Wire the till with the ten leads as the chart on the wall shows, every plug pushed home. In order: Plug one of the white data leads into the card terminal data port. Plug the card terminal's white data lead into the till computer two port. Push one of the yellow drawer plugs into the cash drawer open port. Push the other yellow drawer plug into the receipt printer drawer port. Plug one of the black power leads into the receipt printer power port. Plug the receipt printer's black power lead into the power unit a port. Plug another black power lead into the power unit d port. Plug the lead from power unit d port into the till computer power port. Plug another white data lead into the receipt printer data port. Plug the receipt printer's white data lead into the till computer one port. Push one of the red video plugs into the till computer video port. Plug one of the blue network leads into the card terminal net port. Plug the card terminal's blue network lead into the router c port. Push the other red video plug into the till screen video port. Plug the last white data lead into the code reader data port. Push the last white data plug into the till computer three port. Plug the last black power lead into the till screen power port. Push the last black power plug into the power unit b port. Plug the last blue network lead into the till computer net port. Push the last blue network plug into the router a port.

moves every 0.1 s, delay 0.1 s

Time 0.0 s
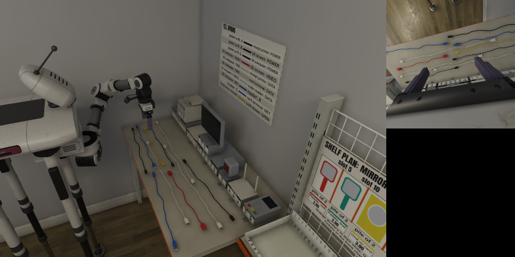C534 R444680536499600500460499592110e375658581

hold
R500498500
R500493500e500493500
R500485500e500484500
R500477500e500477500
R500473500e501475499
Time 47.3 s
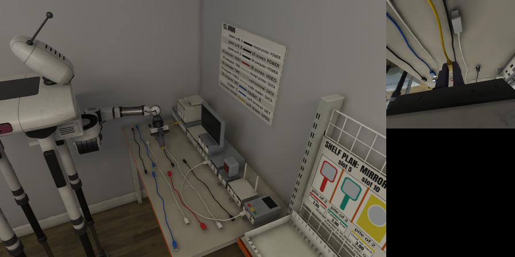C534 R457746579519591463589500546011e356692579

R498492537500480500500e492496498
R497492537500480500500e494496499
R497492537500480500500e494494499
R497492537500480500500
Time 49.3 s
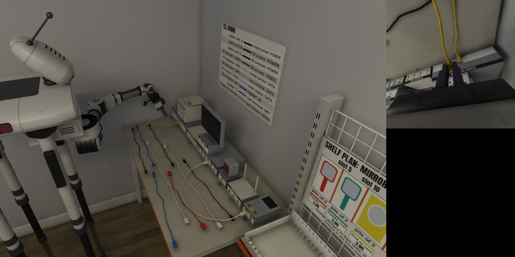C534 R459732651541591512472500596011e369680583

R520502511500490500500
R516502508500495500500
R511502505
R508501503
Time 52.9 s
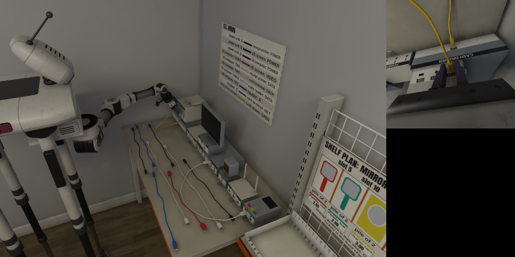C534 R477733657540590517460500592021e387680584

hold
hold
R492490498500499500500
R483481497500497500500e477486501
R473479498500491500500
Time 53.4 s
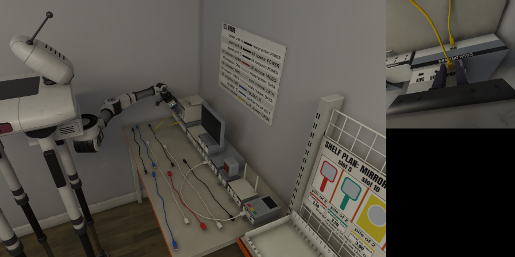C534 R475731657540590518459500591021e383678584

R467486498500485500500
R464492497500481500500
R463494495500479500500
R463496492499479500500e463487493
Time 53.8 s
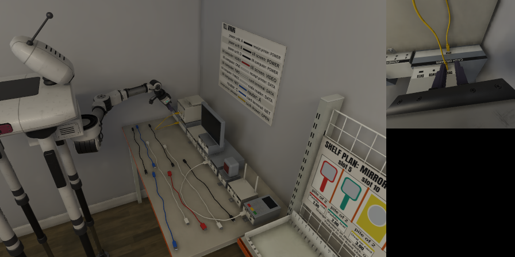C534 R462725656536590526441500581021e367673583

R463499490499480500531e465487492
R463501488499480501500e468487491
R464502487499480501500e470489490
R464502486499480500500e472490490
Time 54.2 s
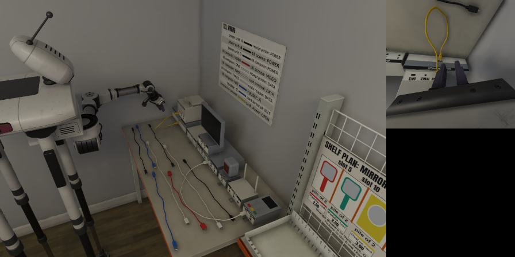C534 R447725651526590534420500560021e354668579

R464502486500480500500e473489489
R464502486500479500500
R464503487499479500500
R465507489499480500500
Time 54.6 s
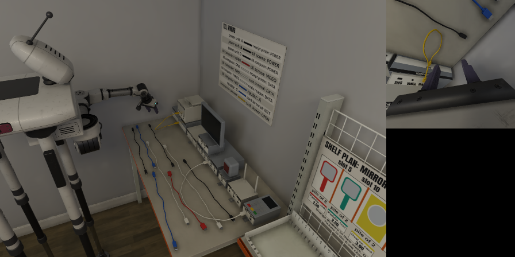C534 R432726646516590541406501535052e343664574

R469513492499480501500e487497493
R484520501499480501500e504501502
R501525510500479500500
R515527516500480500500
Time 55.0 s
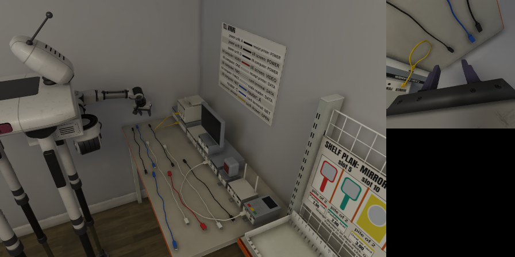C534 R422731644504590542400500508052e343665574

R520525518500480500500
R519525517499480500500
R514525515500481500500
R503524511500483500500e524514507
